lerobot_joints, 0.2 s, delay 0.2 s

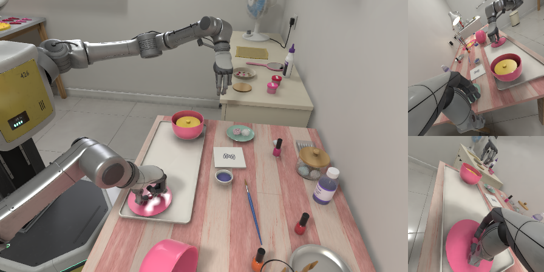R joints 54 54 -42 113 77 -69 2, 638 -150 18, 0 0 -100, 50 87 0, 5, tips 17 36 122, 19 66 124, 7 47 80, -11 43 71. L joints 69 60 -36 70 103 -87 -41, 734 368 132, -1 0 -100, -41 91 0, 39, tips 14 -23 134, 26 -78 135, 7 -78 135, -11 -43 72. Torso joints 490. Base. Camera 890 -590 608, -17 78 -60, 97 24 3
{"right_j1.pos": 53.9, "right_j2.pos": 54.0, "right_j3.pos": -42.4, "right_j4.pos": 113.0, "right_j5.pos": 77.5, "right_j6.pos": -68.8, "right_j7.pos": 2.3, "right_grip.pos": 4, "right_thumb_x.pos": 17.2, "right_thumb_y.pos": 35.8, "right_thumb_z.pos": 122.3, "right_index_x.pos": 18.7, "right_index_y.pos": 66.1, "right_index_z.pos": 123.8, "right_middle_x.pos": 6.7, "right_middle_y.pos": 47.2, "right_middle_z.pos": 79.8, "right_ring_x.pos": -11.0, "right_ring_y.pos": 43.4, "right_ring_z.pos": 71.2, "left_j1.pos": 69.0, "left_j2.pos": 60.1, "left_j3.pos": -36.0, "left_j4.pos": 69.9, "left_j5.pos": 102.8, "left_j6.pos": -87.1, "left_j7.pos": -41.0, "left_grip.pos": 38, "left_thumb_x.pos": 14.0, "left_thumb_y.pos": -23.0, "left_thumb_z.pos": 134.2, "left_index_x.pos": 25.9, "left_index_y.pos": -78.4, "left_index_z.pos": 135.4, "left_middle_x.pos": 7.2, "left_middle_y.pos": -78.3, "left_middle_z.pos": 135.1, "left_ring_x.pos": -10.8, "left_ring_y.pos": -43.3, "left_ring_z.pos": 71.5, "t1.pos": 489.6, "forward.pos": 0.0, "left.pos": 0.0, "turn_left.pos": 0.0}

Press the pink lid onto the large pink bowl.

{"right_j1.pos": 53.9, "right_j2.pos": 54.0, "right_j3.pos": -42.4, "right_j4.pos": 113.0, "right_j5.pos": 77.5, "right_j6.pos": -68.8, "right_j7.pos": 2.3, "right_grip.pos": 0, "right_thumb_x.pos": 18.3, "right_thumb_y.pos": 45.7, "right_thumb_z.pos": 118.7, "right_index_x.pos": 20.4, "right_index_y.pos": 56.0, "right_index_z.pos": 119.5, "right_middle_x.pos": 6.8, "right_middle_y.pos": 47.2, "right_middle_z.pos": 76.8, "right_ring_x.pos": -11.0, "right_ring_y.pos": 43.4, "right_ring_z.pos": 68.2, "left_j1.pos": 69.0, "left_j2.pos": 60.1, "left_j3.pos": -36.0, "left_j4.pos": 69.9, "left_j5.pos": 102.8, "left_j6.pos": -87.1, "left_j7.pos": -41.0, "left_grip.pos": 38, "left_thumb_x.pos": 14.1, "left_thumb_y.pos": -22.7, "left_thumb_z.pos": 134.2, "left_index_x.pos": 25.9, "left_index_y.pos": -78.4, "left_index_z.pos": 135.3, "left_middle_x.pos": 7.2, "left_middle_y.pos": -78.3, "left_middle_z.pos": 135.1, "left_ring_x.pos": -10.8, "left_ring_y.pos": -43.3, "left_ring_z.pos": 71.6, "t1.pos": 489.6, "forward.pos": 0.0, "left.pos": 0.0, "turn_left.pos": 0.0}
